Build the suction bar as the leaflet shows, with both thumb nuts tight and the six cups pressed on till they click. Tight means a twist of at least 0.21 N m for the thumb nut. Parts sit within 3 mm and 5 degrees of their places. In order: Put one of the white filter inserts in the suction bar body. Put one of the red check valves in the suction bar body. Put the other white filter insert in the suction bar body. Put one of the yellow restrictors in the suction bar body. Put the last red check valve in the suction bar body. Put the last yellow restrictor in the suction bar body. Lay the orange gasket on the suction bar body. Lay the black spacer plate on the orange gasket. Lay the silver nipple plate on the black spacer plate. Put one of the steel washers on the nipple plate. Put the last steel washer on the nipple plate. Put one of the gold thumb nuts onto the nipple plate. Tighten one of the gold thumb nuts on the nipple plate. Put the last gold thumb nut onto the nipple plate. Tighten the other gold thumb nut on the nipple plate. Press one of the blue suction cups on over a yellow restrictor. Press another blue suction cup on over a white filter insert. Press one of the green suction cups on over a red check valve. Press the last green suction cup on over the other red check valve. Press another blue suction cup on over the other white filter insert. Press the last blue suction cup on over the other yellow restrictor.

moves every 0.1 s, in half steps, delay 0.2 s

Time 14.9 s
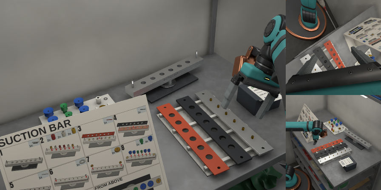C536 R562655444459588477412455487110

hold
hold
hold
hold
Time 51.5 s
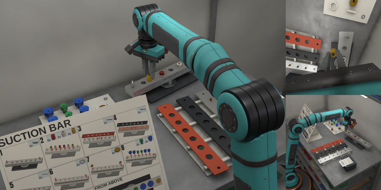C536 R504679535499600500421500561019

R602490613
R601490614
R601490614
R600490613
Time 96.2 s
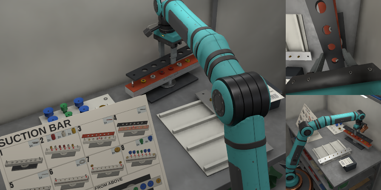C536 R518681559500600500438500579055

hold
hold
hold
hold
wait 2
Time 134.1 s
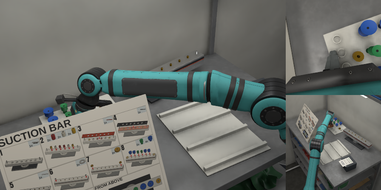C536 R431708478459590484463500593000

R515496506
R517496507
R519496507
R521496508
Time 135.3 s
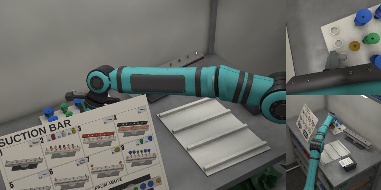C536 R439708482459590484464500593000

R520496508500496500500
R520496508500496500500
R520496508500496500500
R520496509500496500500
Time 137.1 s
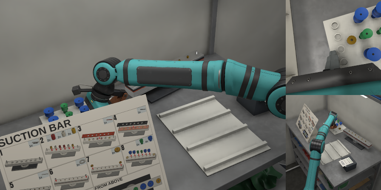C536 R445702484462591481450497587000

R513490502534384488526
R514492503536382488500
R515492504536380488500
R513492505536380487500
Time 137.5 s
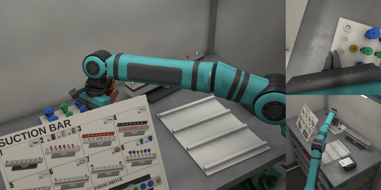C536 R446700485481596481409490540025

R512490505534384488500
R510490507529400488500
R507492507523420491500
R507494504516450494500
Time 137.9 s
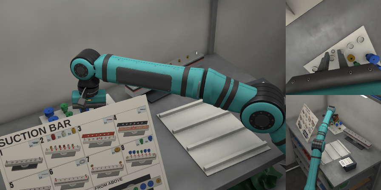C536 R448699486496600494404495474026

R504496501508474497500
hold
hold
hold
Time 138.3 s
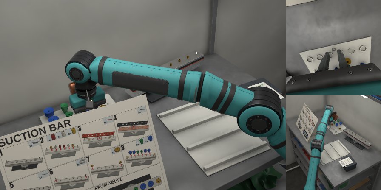C536 R448699486500600500412500452026

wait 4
R503516499
R503536499
R503552499
R503552499
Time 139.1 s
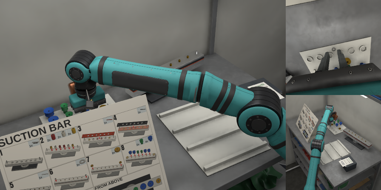C536 R448700486500600500412500453026

R503538499
R503524499
hold
hold
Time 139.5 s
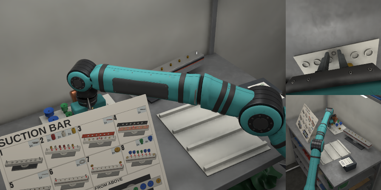C536 R448709486500600500412500453026

hold
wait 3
R503498499500500500497
hold
R502498501500500500497
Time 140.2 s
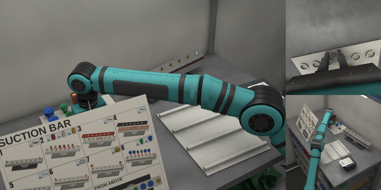C536 R448710486500600500412500453023

hold
R502498501500500500497
hold
R504498500502500501497
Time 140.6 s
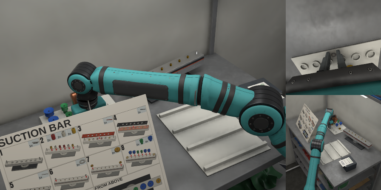C536 R448710486500600500412500452017

hold
R503498499500500500497
R503498499
hold
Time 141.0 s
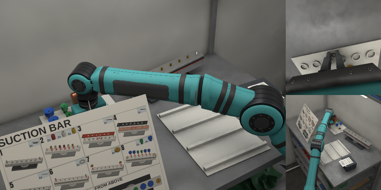C536 R448710486500600500412500452014

hold
R503468499
R504436500500502500500
R511402497501508503500
R526390494499518502500
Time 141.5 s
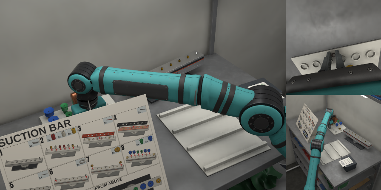C536 R448708486500600500412500452014

R557390487500542500500
R588398490500566500500
R609416520500576500500
R615438561500572500500
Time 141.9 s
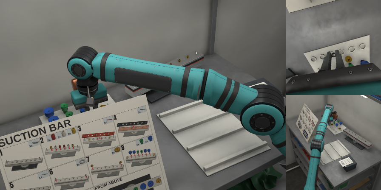C536 R453691485500600500406500465014

R608460601500560500500
R599474622500552500500
R595476629500546500500
R593476631500544500500
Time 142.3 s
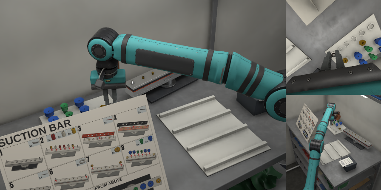C536 R471682495499600500400499505014

R597478631500542498500
R597480630500540498500
R602484627502536499500
R604484625502532499500
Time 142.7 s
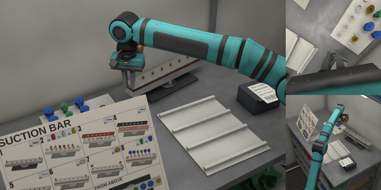C536 R486678517499600499405500530014

R608488623502528499500
R609490622500524500500
R612492618500520500500
R614496615502518499500
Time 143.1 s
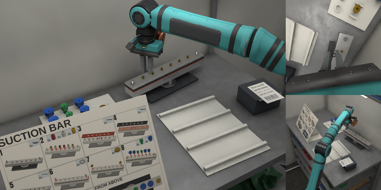C536 R502677537500600500412500547014

R618498614502514499500
R619500612502512499500
R622500609
R622502608500508500500
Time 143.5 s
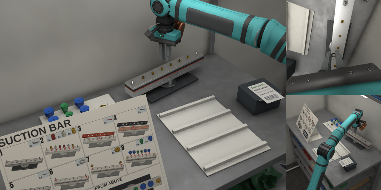C536 R521676557499600500417500555014

R621502608502506499500
R617506603502508499500
R594516582
R566528556
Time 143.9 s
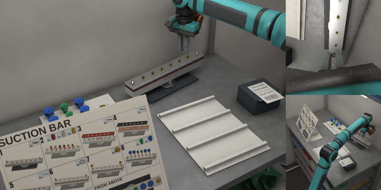C536 R541677575499600500419500559014

R533524527
R514514509
hold
R502498499
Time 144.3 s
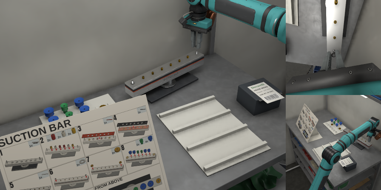C536 R551681584500600500420500561014

hold
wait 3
R500498497
R499498496
hold
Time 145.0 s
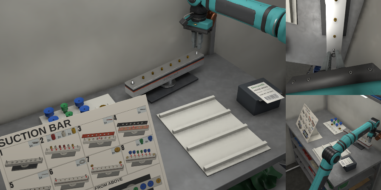C536 R551681584500600500420500561014

hold
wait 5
R502500499500500500496
R500504500500500500505
R500510500
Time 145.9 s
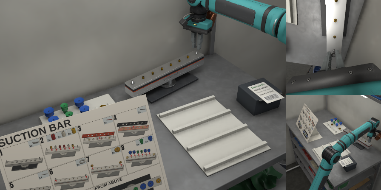C536 R551681584500600500420500561014

R500512500
R500512500
R500512497
R500512497
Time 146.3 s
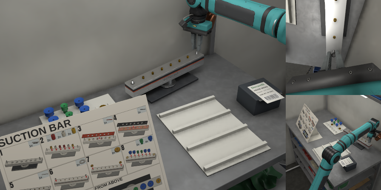C536 R551684584500600500420500561014

R500514497
R502512499
R502512499
R502512499
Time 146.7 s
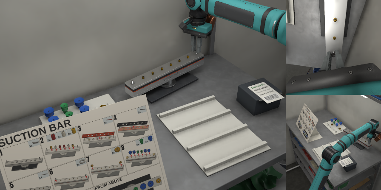C536 R551686584500600500420500561014

R502512499
R502510499
hold
hold
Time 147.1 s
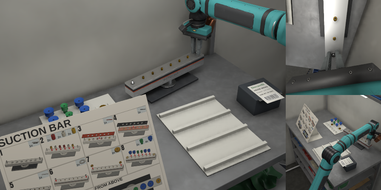C536 R551689584500600500420500561014

hold
hold
R500498497500500500510
hold
hold
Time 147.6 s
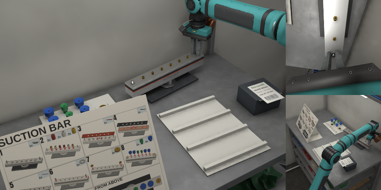C536 R551689584500600500420500561017

hold
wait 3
R502474499
R502450499
R502432499
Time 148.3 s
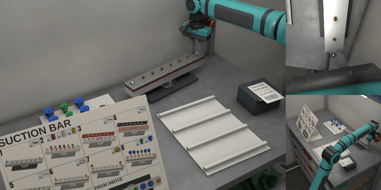C536 R551689584500600500420500561024

R502434499
R502454499
hold
hold
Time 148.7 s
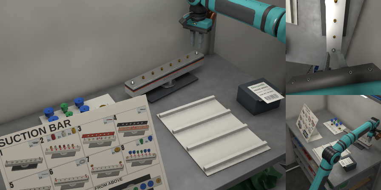C536 R551679584500600500420500561024

hold
hold
B501504500
B505515500
B509531500
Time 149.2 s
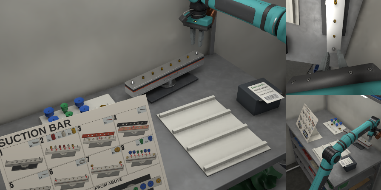C536 R551678584500600500420500561024

B513545500
B515553501
B516552501
B514545501
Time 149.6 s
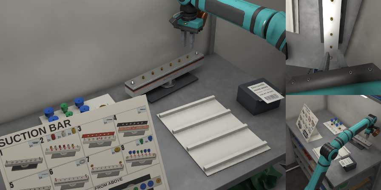C536 R535678577500600500420500560024

B510532500
hold
hold
hold
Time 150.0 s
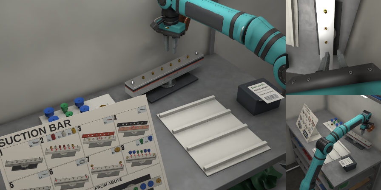C536 R522678571500600500420500560024

hold
hold
hold
hold
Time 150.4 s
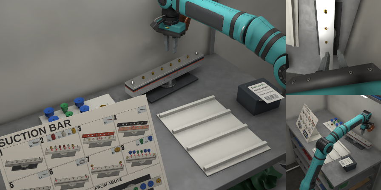C536 R522678572500600500420500560024

R485498476500490500517
R464500452500480500500
R439502421500466500500
R424502401500456500500
R412504390500450500500
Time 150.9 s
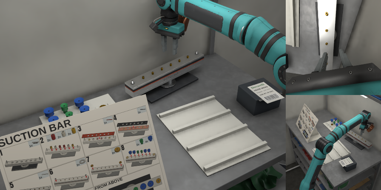C536 R519678568500600500417500555041

R405506383500446500500
R398508383500446500500
R396510386501444502500
R392512390499444502500
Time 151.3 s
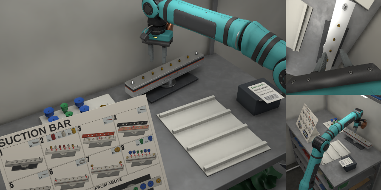C536 R505679550501600500404501530041

R389514394498444502500
R383516399498444500500
R380518404500444500500
R379518408500446500500
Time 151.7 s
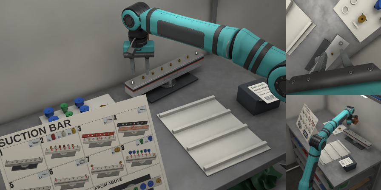C536 R487682532500600500400500498041

R377522412500446502500
R375522416498446502500
R372524419497444501500
R371524423499444502500
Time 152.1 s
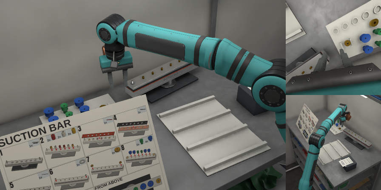C536 R466685517501600501406501467041

R373524424499446502500
R382522429499452502500
R398522437499458502500
R420524452499468502500
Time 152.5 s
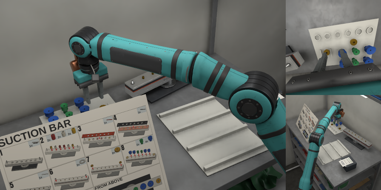C536 R444690504500600501421501439041

R446526466499476501500
R472532483
R489538491500494500500
R499530496
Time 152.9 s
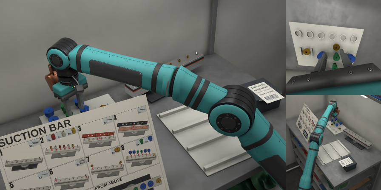C536 R431694497500600500434500425041

hold
hold
hold
hold
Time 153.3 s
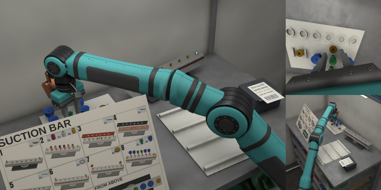C536 R430699496500600500435500424041

hold
R503496500
R504496502
hold
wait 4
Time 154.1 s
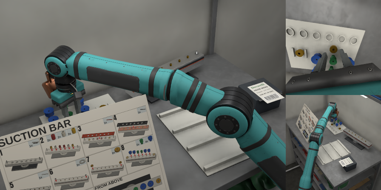C536 R430699496500600500435500424041

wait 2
R503516497
R503534497
R503550497
R503550500
R503534500
hold
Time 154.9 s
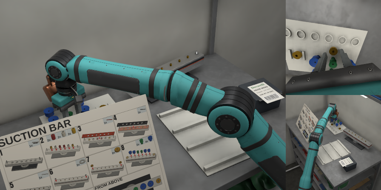C536 R430705496501600500435500424041

R503502500
hold
hold
R503496500498500501460
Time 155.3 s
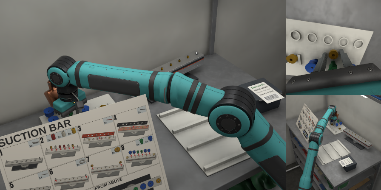C536 R430709496500600500435500424041

hold
hold
hold
hold
hold
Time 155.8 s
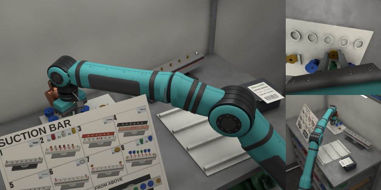C536 R430709496500600500435500424028

R502472499
R502448499
R504428499501498502500
R508424503500496500500
R518428508500490500500
R528436518500480500500
